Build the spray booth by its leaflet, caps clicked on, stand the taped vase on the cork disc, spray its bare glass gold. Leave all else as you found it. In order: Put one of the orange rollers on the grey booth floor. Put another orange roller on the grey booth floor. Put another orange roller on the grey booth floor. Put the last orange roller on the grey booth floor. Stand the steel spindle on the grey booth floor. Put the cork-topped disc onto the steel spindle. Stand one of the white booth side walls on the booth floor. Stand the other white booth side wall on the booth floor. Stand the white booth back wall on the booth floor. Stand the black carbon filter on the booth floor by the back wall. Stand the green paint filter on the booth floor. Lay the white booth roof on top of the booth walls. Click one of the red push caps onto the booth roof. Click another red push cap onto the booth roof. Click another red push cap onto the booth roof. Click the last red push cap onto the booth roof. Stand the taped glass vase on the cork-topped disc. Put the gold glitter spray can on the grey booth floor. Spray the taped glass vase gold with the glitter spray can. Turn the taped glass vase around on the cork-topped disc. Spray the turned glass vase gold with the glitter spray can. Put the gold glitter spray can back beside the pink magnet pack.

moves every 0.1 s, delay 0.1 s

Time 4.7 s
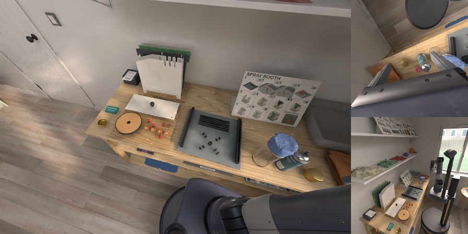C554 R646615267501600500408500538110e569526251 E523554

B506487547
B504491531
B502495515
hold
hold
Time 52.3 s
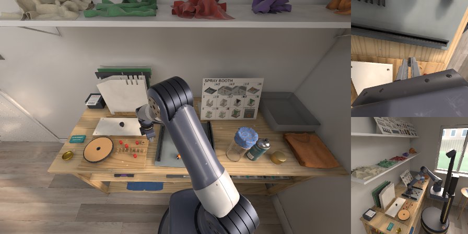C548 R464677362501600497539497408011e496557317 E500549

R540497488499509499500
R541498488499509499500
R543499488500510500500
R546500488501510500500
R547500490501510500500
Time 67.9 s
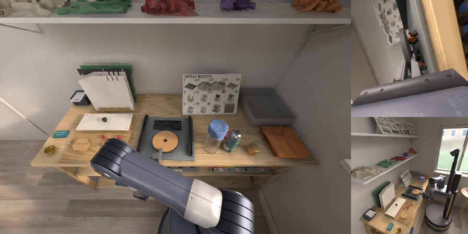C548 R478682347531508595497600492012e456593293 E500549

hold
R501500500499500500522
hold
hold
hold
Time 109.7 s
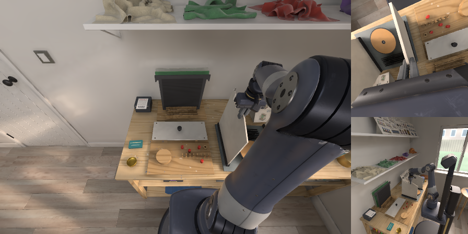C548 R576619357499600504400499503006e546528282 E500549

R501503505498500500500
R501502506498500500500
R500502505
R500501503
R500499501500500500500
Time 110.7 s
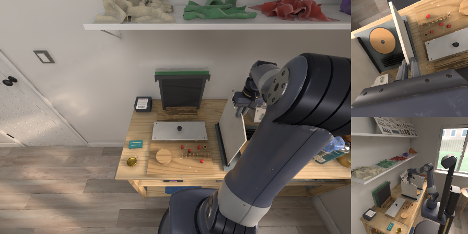C548 R576621360499600500400499503015e548530288 E500549

hold
hold
hold
R501489500
R501478501500500500506
R500469501
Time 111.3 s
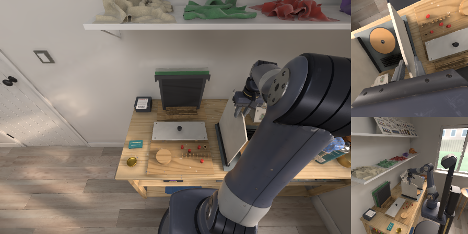C548 R576618361499600500400499503026e548529287 E500549

R498466503499498501500
R491472512498492502500
R484485522497486503500
R480496528497483504500
R478503528497483505500
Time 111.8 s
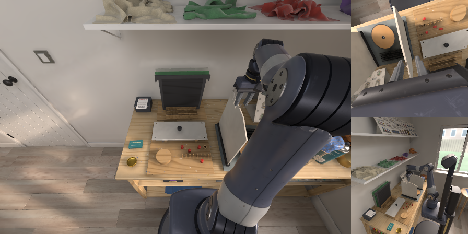C548 R571605368496600497401496488032e547531293 E500549

R477509527498483505500
R477514526499482504500
R477518526499482504500
R476521526500483503500
R474527526501482503500
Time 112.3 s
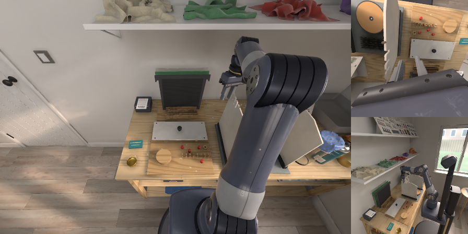C548 R558612383491599490411487456032e547539309 E500549

R474530525501482503500
R474534523501483502500
R473537523502482502500
R473537521503482502500
R473538520503483501500
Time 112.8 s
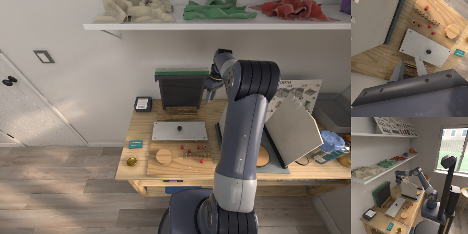C549 R545629396490599489430485431032e543548321 E500549

R473538520503482501500
R473537520503482500500
R474535519504482500500
R474534518504482500500
R475533518505483499500
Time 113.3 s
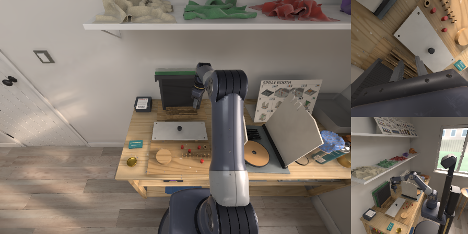C549 R528652408493599491461489409032e534564336 E500549

R476532518505483499500
R476532517505483499500
R477532516505483498500
R478532514504484498500
R482530511503487499500
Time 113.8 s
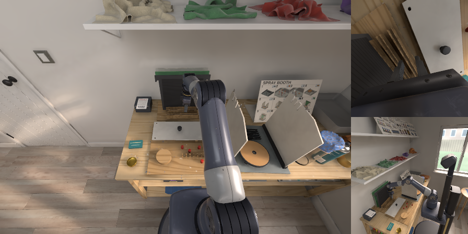C549 R516668417498600497490497401032e527576342 E500549

R489525506503492499500
R495517501
R500508499501499500500
hold
R501499499
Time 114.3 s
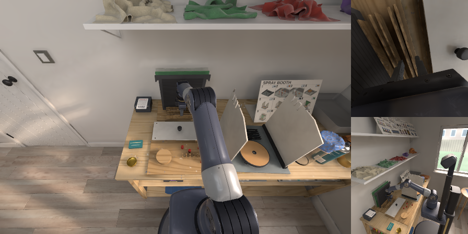C549 R510680421500600501504501400032e523584346 E500549

hold
hold
hold
hold
R501498499
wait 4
R501499499
hold
hold
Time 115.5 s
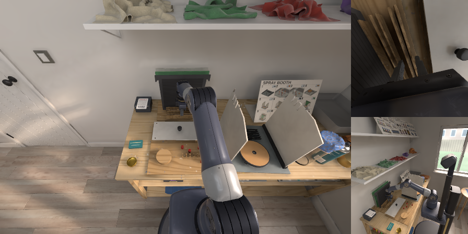C549 R510680421500600501503501400032e523584345 E500549

R501506499
R501512499
R501516499
R500516499
R500513499
R500510499
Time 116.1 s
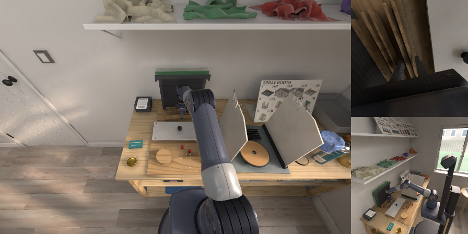C549 R510687421500600501503501400032e523589347 E500549

R501505499
hold
hold
R501499499500500500468
hold
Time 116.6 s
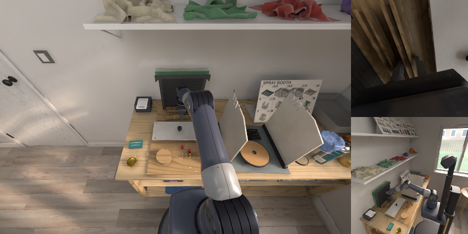C549 R510690420500600501503501400032e523590347 E500549

hold
hold
hold
hold
R500499494500502500500
R501499489500503500500
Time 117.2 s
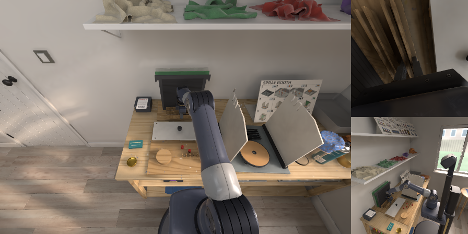C549 R510690420500600501503501400019e523589347 E500549

R501499486499503500500
R501499486499503500500
R501499486499504500500
R501499488499504500500
R501499492
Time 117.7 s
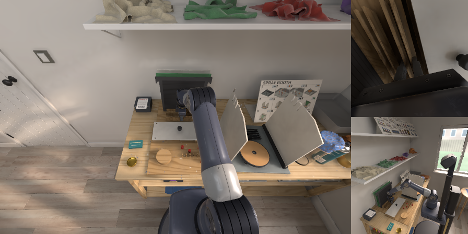C549 R510690414500600501498501400019e523584345 E500549

hold
hold
R501499497499501500510
hold
hold
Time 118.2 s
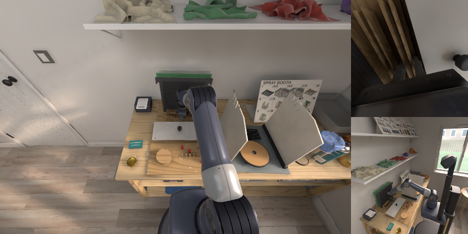C549 R510690413500600500496500400029e523582345 E500549

hold
hold
hold
hold
hold
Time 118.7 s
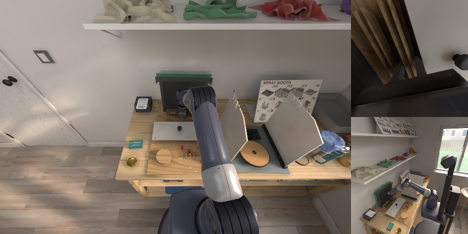C549 R510690413500600500496500400029e523583345 E500549

hold
R500491500
R501482500500500500497
R502476500501500500500
R503474500502500499500
R507467501505500498500
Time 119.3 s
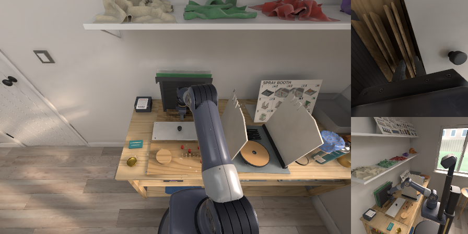C549 R511682413500600501496501400026e523577342 E500549

R510460502507501498500
R513454501509501498500
R515451500510501497500
R516450500511501496500
R516450501511501496500
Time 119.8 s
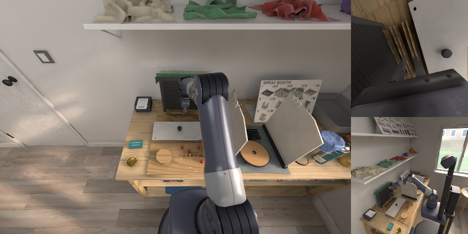C549 R516661414504599515495515401026e526561333 E500549

R516449503511501495500
R517448505511501494500
R516449508511501493500
R517451511511501492500
R516453517510502492500
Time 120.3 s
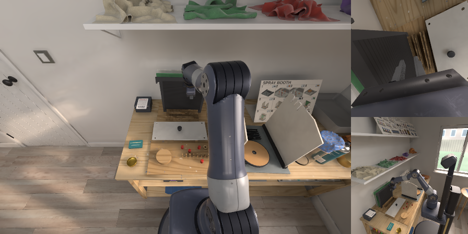C548 R525633417515592535496536407026e529547320 E500549

R516455522509502492500
R515463527507502493500
R514469530506503495500
R514476533505503496500
R516479537505502497500
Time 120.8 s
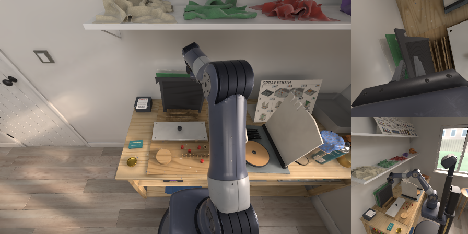C549 R533611430528583548498550413026e529547320 E500549

R516487535503502498500
R514492531502502498500
R510496524502501499500
R509498516
R506499507
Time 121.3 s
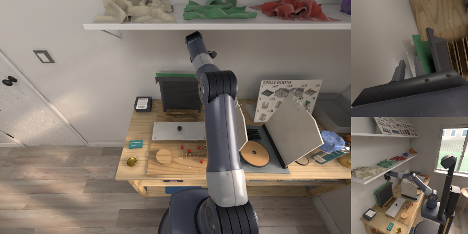C549 R541605449533580551497554416026e530564335 E500549

R502500501501500500500
hold
hold
B500501500
B500509500
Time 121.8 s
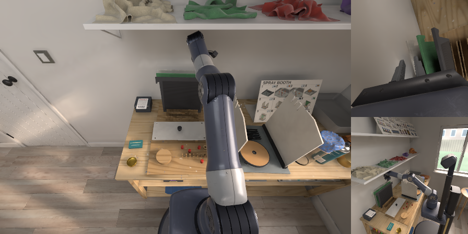C549 R541605450533579551497555417026e530564336 E500549

B500524500
B500539500
B500547500
B500546500
B501539500
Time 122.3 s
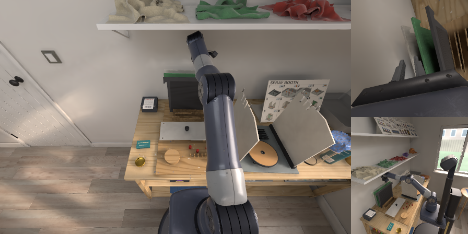C549 R541605450533579551497555417026e530564336 E500549

B501527501
hold
hold
hold
hold
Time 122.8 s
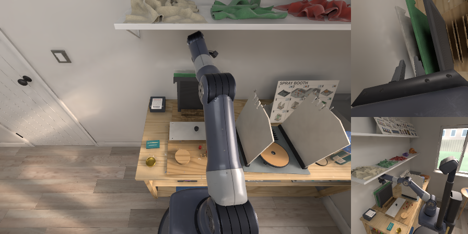C549 R542605450533579551496555417026e530564336 E500549

hold
hold
hold
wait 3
R502506505
R503512512499500500500
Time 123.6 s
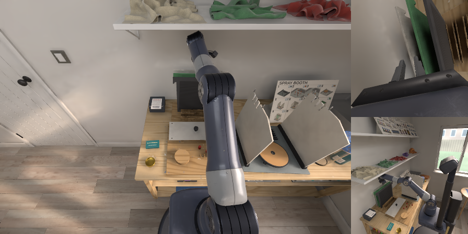C549 R541605450533579551497555417026e530566337 E500549

R504516515
R503515512
R502513507
R501512504
R501512502
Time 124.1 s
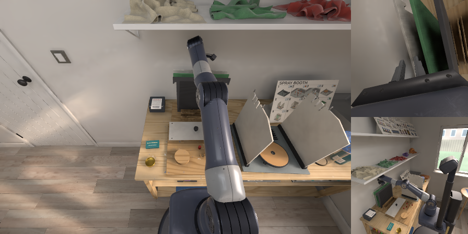C549 R542613456533580550497554416026e531577343 E500549

R501513501
R501513500
R501511500
hold
R500500499
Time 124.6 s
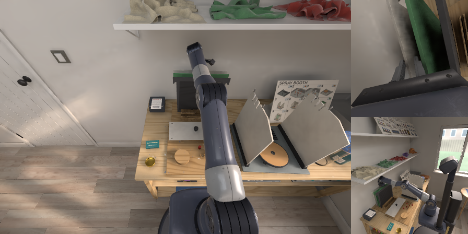C549 R543620458533580550497554416026e531578344 E500549

R500499499
R500499499500500500493
hold
hold
hold
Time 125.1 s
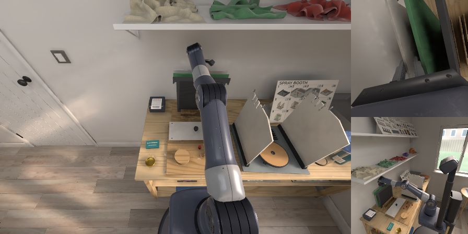C549 R543621458533580550497554416023e531579344 E500549

R501495499501500500493
R501488497
R501480497
R500474496
R500476496
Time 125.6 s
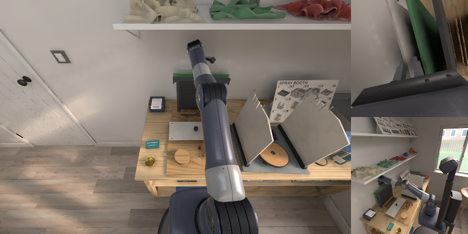C549 R543616456533581548497552415021e531578344 E500549

R501479497503500500504
R501485498
R501492500503500500504
R500497499501500500504
R501499499500500500504
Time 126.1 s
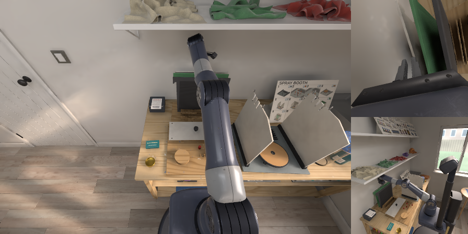C549 R542609455533580551497554416009e531574342 E500549

R501500499500500500504
R501500498500500500504
R501499498500500500504
R500499498500500500525
R494498495499498503500
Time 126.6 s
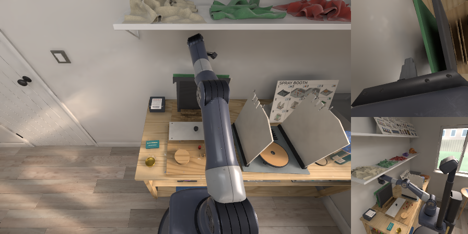C549 R542609455533580551497554416000e531573342 E500549

R485496490497496506500
R476494484496494509500
R470494479495493512500
R470495475494493513500
R472498473493493512500
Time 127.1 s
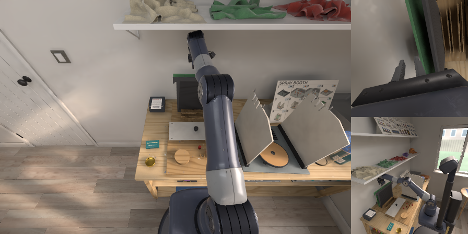C549 R531607448515587547498548412026e530566337 E500549

R476502472493494510500
R478505471494495509500
R476509470495496511500
R473512469496495512500
R474513471497496512500
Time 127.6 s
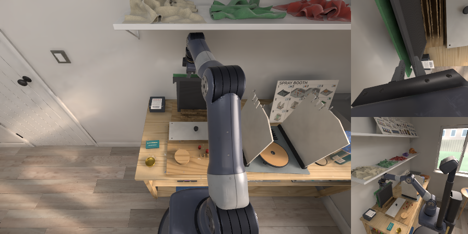C549 R517611432493592538499538408026e530554327 E500549

R477511475498497511500
R483508481499498509500
R489506486499499507500
R495503491
hold
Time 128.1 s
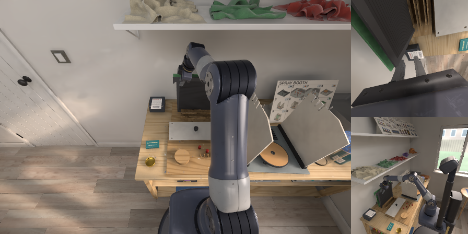C549 R507616422476591535496535406026e531546319 E500549

hold
hold
B500498500
R500499499 B500492500
R501499499 B500482500
B500470500
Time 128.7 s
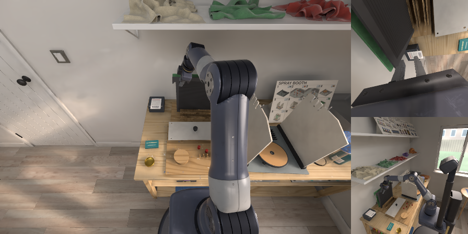C549 R507616422476591535497535406026e532546319 E500549

B500460500
B500452500
B500445500
B500439500
B500437500
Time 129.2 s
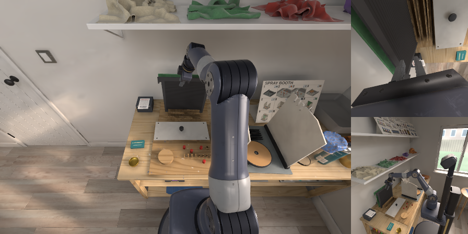C549 R507616422476591535497535406026e528546319 E500549

B501434500
B501434500
B500438500
B500440500
B500446500
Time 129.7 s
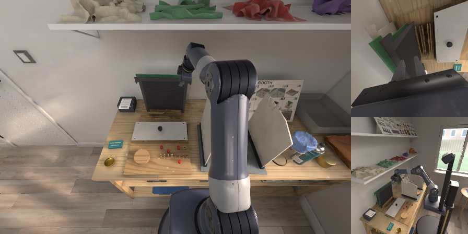C549 R506616422476591535497535406026e527546319 E500549

B500453500
B500462500
B500472500
B500483500
hold
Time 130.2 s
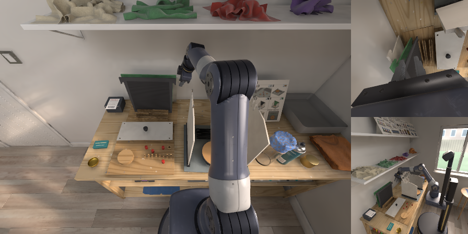C549 R506616422475591535497535406026e529546319 E500549

hold
hold
hold
R501499500
R501499507
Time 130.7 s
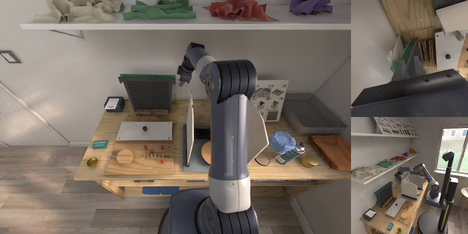C549 R506616422476591535497535406026e531546319 E500549

R500499515
R500499524
R500499530
R500499531
R500499527
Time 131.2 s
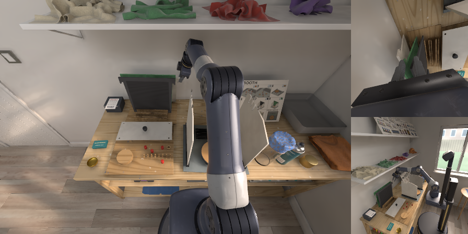C549 R506616434476591534497534406026e530555328 E500549

R501499518501500501500
R501499512
R501499506
hold
hold
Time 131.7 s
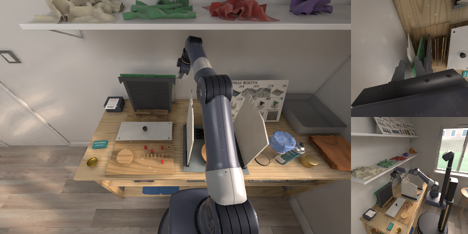C549 R506616442475590535497535406026e530566337 E500549

hold
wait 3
R500506501499499500500
R498513504
R497517506499499500500
R497515505
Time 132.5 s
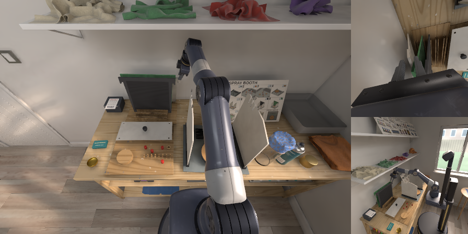C549 R505621444475591533498534406026e529571340 E500549

R497514504
R496514504500500500500
R497513504
R498510503
R499504501
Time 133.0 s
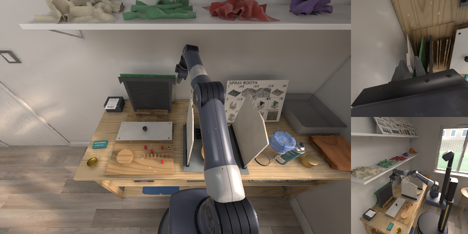C549 R503629447475591533498533406026e528577343 E500549

R500501499
hold
R500499498500500500474
hold
R501499499
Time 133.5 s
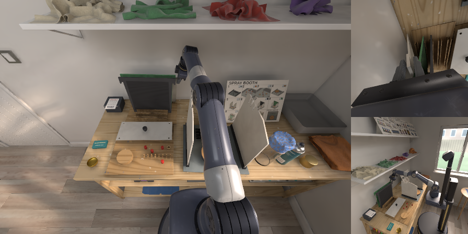C549 R503629446475591533498533406014e528577343 E500549

hold
hold
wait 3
R501496500
R501494500
R501491501
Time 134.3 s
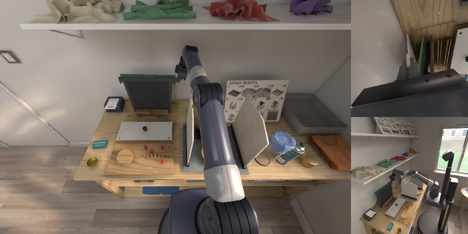C549 R503628447475591532498533406008e528579344 E500549

R500491501
hold
hold
hold
hold
hold
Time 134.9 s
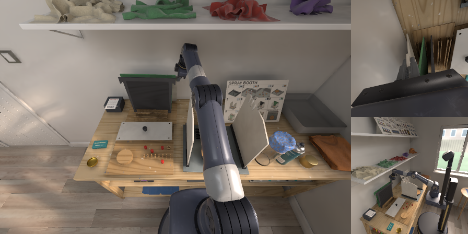C549 R503627447477592532499533406008e527580344 E500549

hold
R511495499
R523494498
R533495498
R537496498501500503500
R540496498
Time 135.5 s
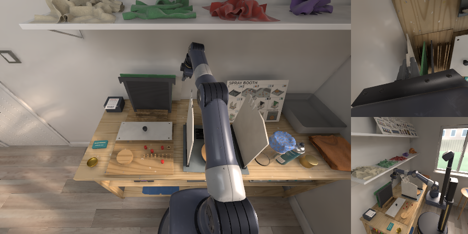C549 R516626447476592532499533406008e534577343 E500549

R541497498
R540497498
R540498498501501503500
R539498498
R540498498
